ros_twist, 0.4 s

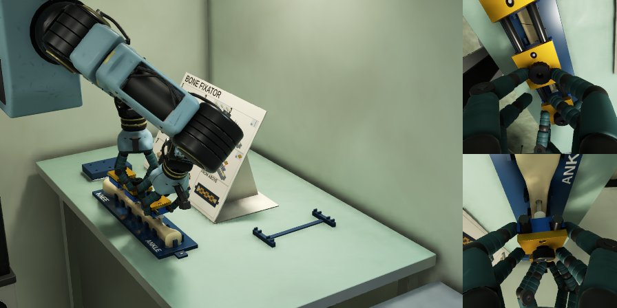R 301 -26 90, -4 59 -81, -100 -1 5, 48, tips 19 -31 131, 19 33 131, -19 29 131, -19 -28 130. L 287 56 111, -3 -8 -100, 93 -37 0, 22, tips 19 19 131, 19 -20 132, -19 -18 131, -19 18 131. Base. Camera -315 -1367 795, 48 79 -37, 85 -52 0

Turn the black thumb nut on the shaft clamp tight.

right_twist: {linear: {x: 0.000, y: 0.000, z: 0.000}, angular: {x: 0.00, y: 0.00, z: 0.00}}
right_gripper: {position: 0.034}
right_thumb: {thumb_x: 0.000, thumb_y: 0.000, thumb_z: 0.000}
right_index: {index_x: 0.000, index_y: 0.000, index_z: 0.000}
right_middle: {middle_x: 0.000, middle_y: 0.000, middle_z: 0.000}
right_ring: {ring_x: 0.000, ring_y: 0.000, ring_z: 0.000}
left_twist: {linear: {x: -0.015, y: 0.019, z: -0.001}, angular: {x: 0.00, y: 0.00, z: -1.48}}
left_gripper: {position: 0.005}
left_thumb: {thumb_x: 0.000, thumb_y: -0.026, thumb_z: -0.009}
left_index: {index_x: 0.000, index_y: 0.037, index_z: -0.016}
left_middle: {middle_x: 0.000, middle_y: 0.032, middle_z: -0.012}
left_ring: {ring_x: 0.000, ring_y: -0.032, ring_z: -0.010}
cmd_vel: {linear: {x: 0.000, y: 0.000}, angular: {z: 0.000}}
